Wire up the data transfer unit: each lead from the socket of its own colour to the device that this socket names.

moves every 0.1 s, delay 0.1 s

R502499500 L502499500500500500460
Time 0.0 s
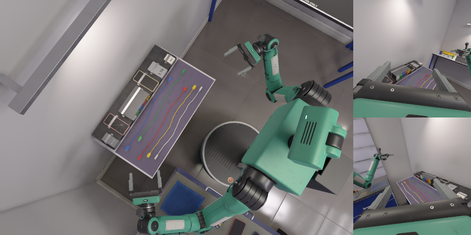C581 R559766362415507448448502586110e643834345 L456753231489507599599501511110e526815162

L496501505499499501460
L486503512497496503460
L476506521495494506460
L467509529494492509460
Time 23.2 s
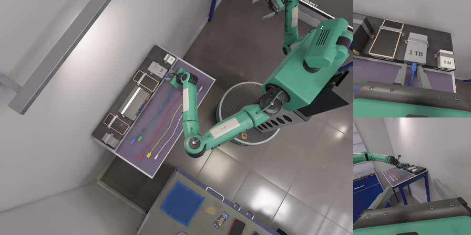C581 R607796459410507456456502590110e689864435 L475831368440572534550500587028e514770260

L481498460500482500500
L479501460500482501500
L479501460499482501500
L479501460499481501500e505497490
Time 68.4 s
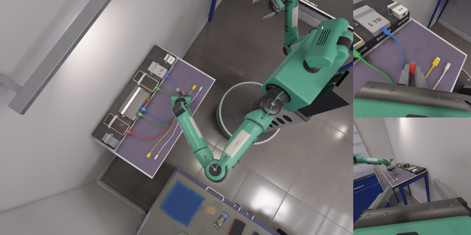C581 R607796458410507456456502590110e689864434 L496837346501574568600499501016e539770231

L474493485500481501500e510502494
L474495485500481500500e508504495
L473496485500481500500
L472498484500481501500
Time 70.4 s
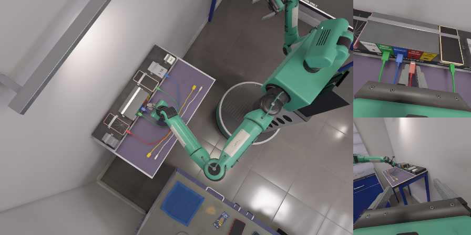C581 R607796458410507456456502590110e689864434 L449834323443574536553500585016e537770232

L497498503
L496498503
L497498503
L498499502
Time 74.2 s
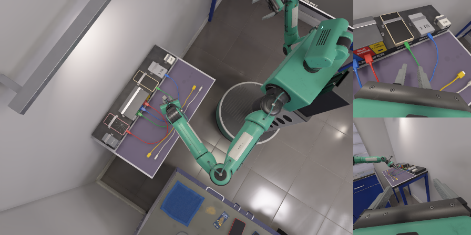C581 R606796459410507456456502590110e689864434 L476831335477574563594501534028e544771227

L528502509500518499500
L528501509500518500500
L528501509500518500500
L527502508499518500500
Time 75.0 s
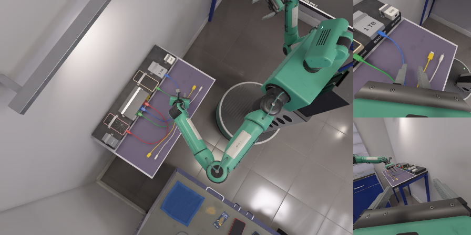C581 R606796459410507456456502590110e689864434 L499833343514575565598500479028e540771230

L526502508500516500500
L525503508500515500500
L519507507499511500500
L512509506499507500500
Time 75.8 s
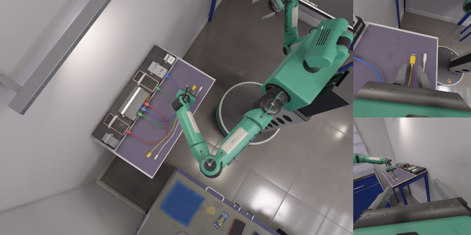C581 R606796459410507456456502590110e689864434 L513838348534575557587499450028e533770236

L506504508500499500500
L510509515
L512512516500499500500
L511512514
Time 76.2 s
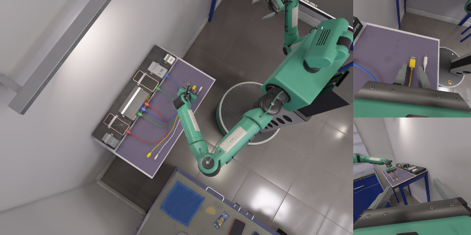C581 R606796459410507456456502590110e689864434 L516841353533575557587499451028e531770238

L508511509501499500500
L504509506
L502504503
L501501500
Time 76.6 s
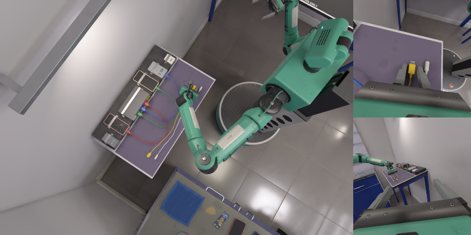C581 R606796459410507456456502590110e689864434 L518845356533574558588499452028e527771241

hold
hold
L501500500499500500472
L501499500
hold
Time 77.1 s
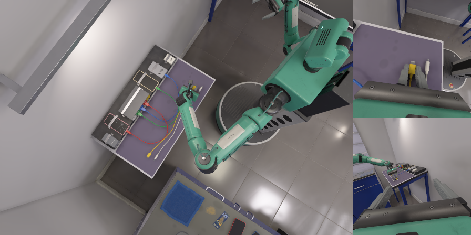C581 R606796459410507456456502590110e689864434 L518845356533575558588499452016e527771242

hold
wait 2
L498490497500498500500
L495482496500496500500
L493484502501491500500
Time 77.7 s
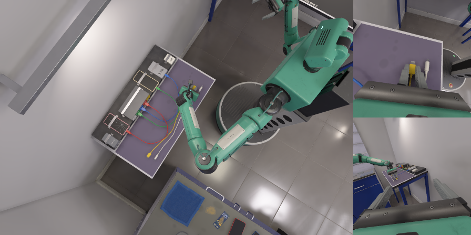C581 R606796459410507456456502590110e689864434 L518844356532575558588498453016e528771241

L493491510500486501500
L492495514500483501500
L492496515500482500500
L493496514500483500500
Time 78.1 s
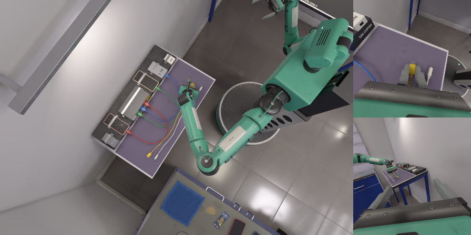C581 R606796459410507456456502590110e689864434 L514840359520575563596499471016e529770239

L493496514500483501500
Re499500500 L493496515500482500500e492496509
L492496515500482500500e490495511
L492496514500482500500e490496512
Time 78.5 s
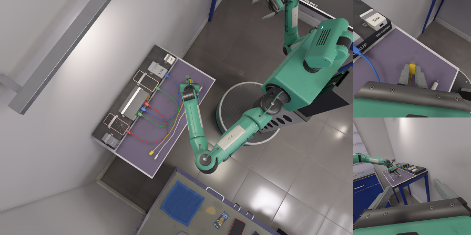C581 R606796458410507456456502590110e689864434 L510839365503575566600499497016e527770242

L493497513500482500500
L493496514500483500500
L493496514500483500500
L492496514500482500500
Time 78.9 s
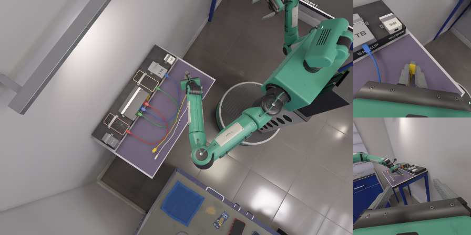C581 R606796459410507456456502590110e689864434 L506837372485575564597499523016e522769248

L492496513500482500500
L493497513500482500500
L493496513500482501500
L493496513500482501500e484500530
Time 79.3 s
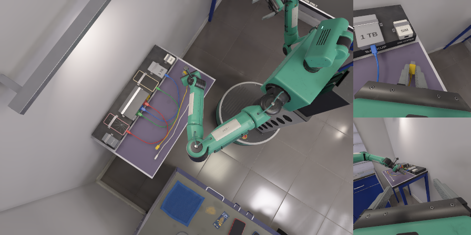C581 R606796459410507456456502590110e689864434 L502836378469576558587499549016e516769256

L493495513501482500500e485498531
L492495513501482500500
L493496513500482500500
L493498513499483500500
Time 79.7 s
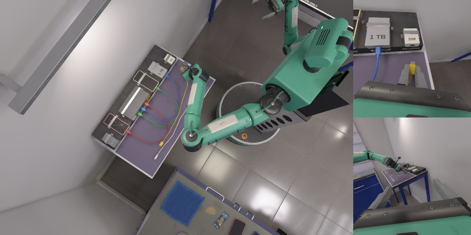C581 R606796459410507456456502590110e688864434 L498835384454575547571499571016e510769269

L491499513500485500500
L489502512500491500500
L489504509500496500500
L493503504500498500500
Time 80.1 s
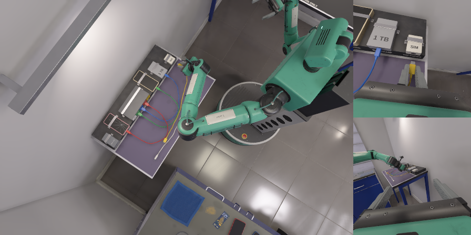C581 R606796459410507456456502590110e688864434 L494835389445575536554500584016e505770281

hold
L501499500
hold
hold
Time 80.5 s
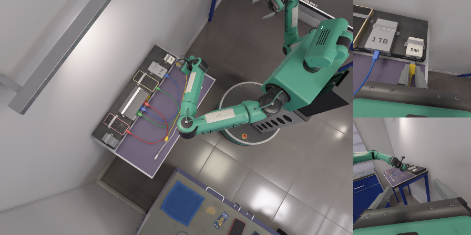C581 R607796459410507456456502590110e689864434 L492836391444575535553500585016e505771283

hold
L501499499
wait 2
L499499501
L496499502500500501500e499497505
L496499503
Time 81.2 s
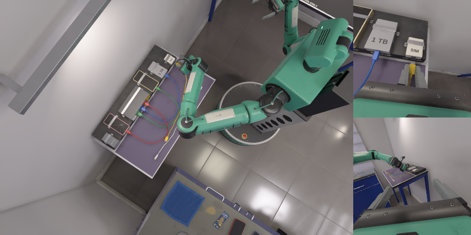C581 R607796459410507456456502590110e689864434 L491836391444575535553500585016e505771283

L497499503
L498499502
L497499502
L496499503
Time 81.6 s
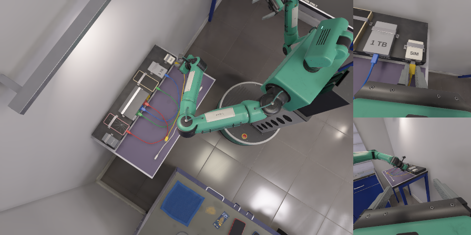C581 R607796459410507456456502590110e689864434 L489836392444575535553500585016e504770284

L496499503
L495499503
L493499504
L492499505
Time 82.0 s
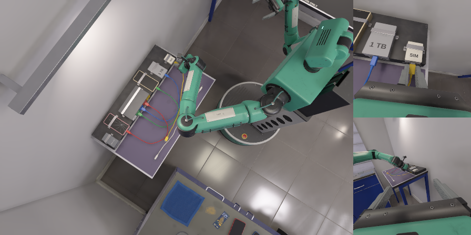C581 R607796458410507456456502590110e689864434 L488836393444576535553500585016e504770285

L492499505
L492499505
hold
hold
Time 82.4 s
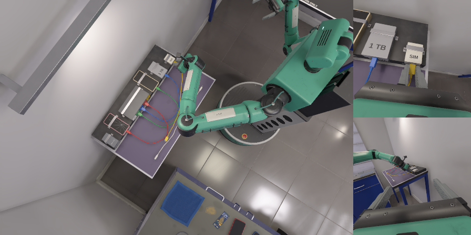C581 R607796458410507456456502590110e689864434 L487836393445576534553500585016e504770286

hold
L497499501
L500499500
L502499499
L503499498
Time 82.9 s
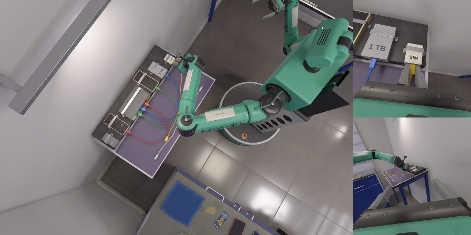C581 R606796459410507456456502590110e689864434 L487836394444575535553500585016e504770286

hold
hold
L503499499500500500512
L502499499
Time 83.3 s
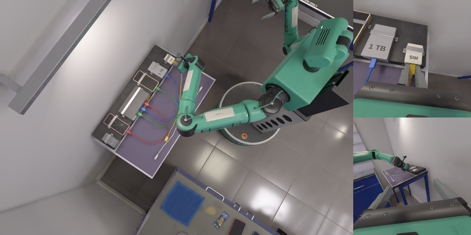C581 R606796459410507456456502590110e689864434 L487836394444575535553500585016e504770285

hold
L501497499
L505490495500499500500
L509483488500497500500
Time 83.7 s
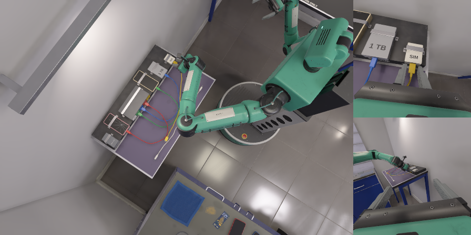C581 R607796459410507456456502590110e689864434 L488836393444575535553500585028e504770285

L507485476500492500500e503493487
L501492465500486500500e504496484
L497497460500482500500e505500483
L496500459499481501500e504503484
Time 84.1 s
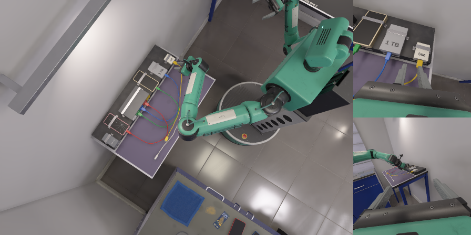C581 R607796459410507456456502590110e689863434 L490830383440575528542500591028e506768279

L495501460499482501500e505502484
L495501460500482501500e506501484
L496501460500482500500
L495501460499482500500
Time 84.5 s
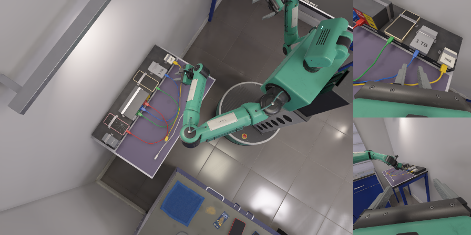C581 R606796459410507456456502590110e689864434 L487831365434574510515501599028e509769271

L495501459499481501500
L496501460500481501500
L496501460500482501500
L496500460499482500500
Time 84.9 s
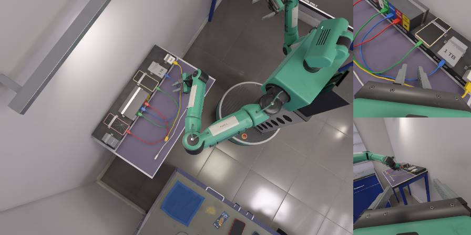C581 R606796459410507456456502590110e689864434 L485832347433574490487501599028e513770262

L496500459499482500500
L497501460500482501500
L497501460500481501500
L497501460499481500500
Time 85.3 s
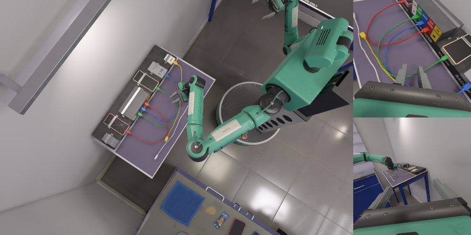C581 R606796459410507456456502590110e689864434 L483832330438573472460501592028e518771254

L497501460499482500500
L497500460500482501500
L498500461500482501500
L498500461499482501500
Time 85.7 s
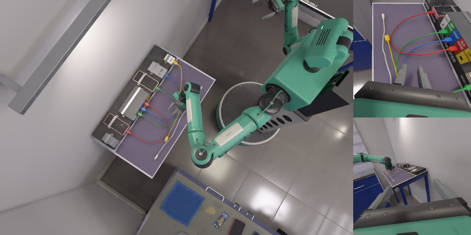C581 R606796459410507456456502590110e689864434 L482833312448573455436501577028e523771246

L497501461499482501500
L497501461500482500500
L497501462500482500500
L498502466500484501500
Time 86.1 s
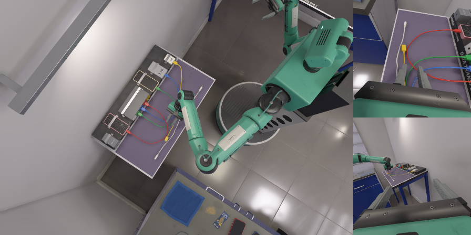C581 R606796459410507456456502590110e689864434 L480834294462572442417501556028e529770240

L498506474500489501500
L498508483499494500500
L499505492
hold
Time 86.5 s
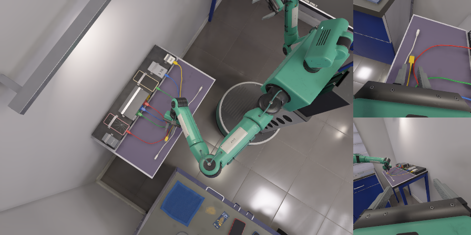C581 R606796458410507456456502590110e689864434 L479837282472572436409501540028e532770237

hold
hold
L502499500
hold
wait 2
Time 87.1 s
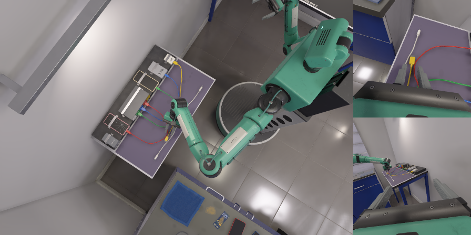C581 R606796459410507456456502590110e689864434 L479838281472571436408501540028e532770237

hold
L499503493500499500497
L496507486
L494510483501499501500
L494510484501498501500
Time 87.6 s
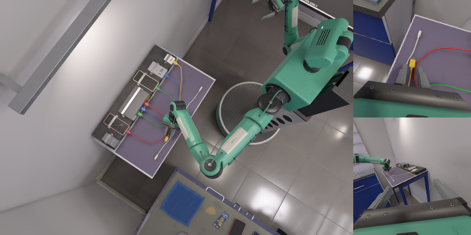C581 R606796459410507456456502590110e689864434 L477840278473572435408501539025e533770236

L497509488500499500500
L499508493
L500504497
hold
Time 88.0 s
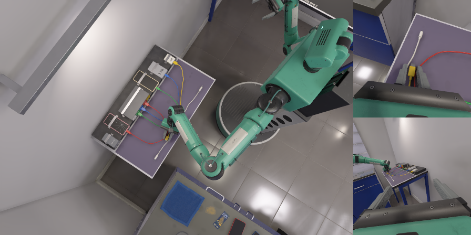C581 R606796459410507456456502590110e689864434 L476844273474572435408501538025e535770234

hold
L501499500500500500475
hold
hold
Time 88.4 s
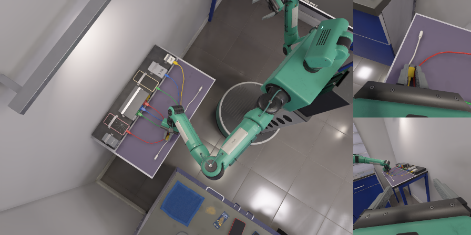C581 R606796459410507456456502590110e689864434 L476844273474572435408501538016e535770234

hold
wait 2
L494496503
L486492506
L481493509
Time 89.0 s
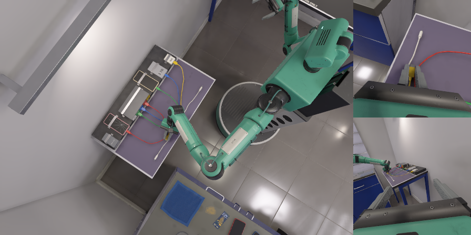C581 R607796458410507456456502590110e689864434 L474844273474572435408501538016e534770235

L479497510
L483502508
L491505505
L497503502
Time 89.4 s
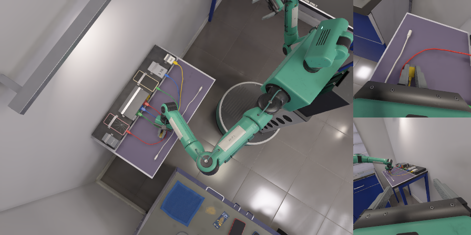C581 R606796459410507456456502590110e689864434 L466843277474572435407501538016e529771240

hold
L501499500
hold
hold
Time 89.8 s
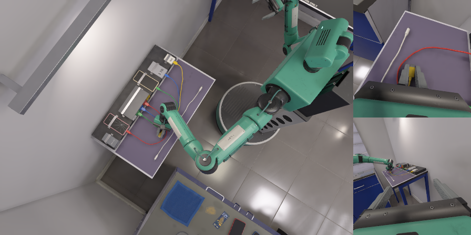C581 R606796458410507456456502590110e689864434 L465844278474572435408501538016e528771241

hold
hold
L500499500
hold
hold
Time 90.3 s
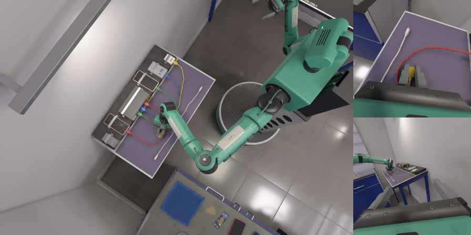C581 R606796459410507456456502590110e689864434 L464844278474572435408501538016e528772241

hold
L501499500500500501510
L501499500500500500508
L501499500500500500500
hold
